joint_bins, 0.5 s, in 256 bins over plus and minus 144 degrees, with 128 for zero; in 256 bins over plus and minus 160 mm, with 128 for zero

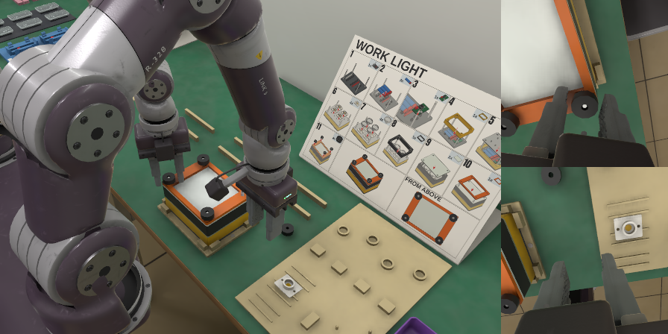R joints -5 12 34 113 1 20 3, 363 -162 920, 1 1 -100, 1 -100 -1, 34. L joints -25 11 40 114 0 15 -92, 316 71 897, 0 0 -100, -89 45 0, 34. Torso joints 721. Base. Camera -6 -555 1543, 48 56 -67, 76 -65 0

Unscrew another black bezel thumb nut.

128 128 128 128 128 128 128 94 128 129 128 128 129 128 111 43 128 128 128 128
